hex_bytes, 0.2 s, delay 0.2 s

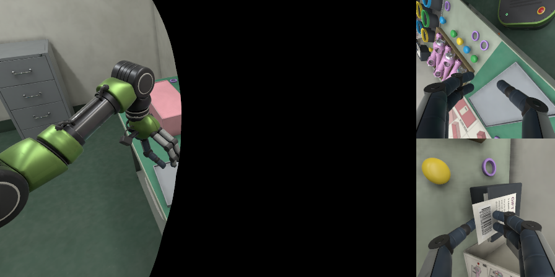R 605 544 136, 52 81 28, 70 -59 40, 24, tips 0 -21 145, 12 20 146, -12 20 147. L -111 449 518, 51 82 -27, -72 58 39, 39, tips 0 29 145, 12 -28 147, -12 -28 147. Base. Camera 628, 0 58 81, 100 0 0

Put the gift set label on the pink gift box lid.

8028007ED800800800E448007FA80D800800800800800800800800800800800800B0E800800800800800800800800800800800800
